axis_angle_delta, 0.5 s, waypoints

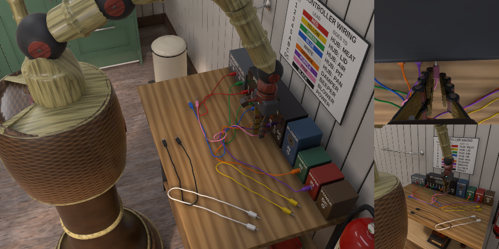R 678 -90 57, -1 0 -100, 1 -100 0, 12. Base. Camera 160 -952 1088, 19 68 -71, 96 -29 -3

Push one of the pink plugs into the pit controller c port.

position: 1.4 0.0 0.0; rotation: 0.06 -0.99 0.10 0.5; gripper: 0.0
base: 0.0 0.0 0.0
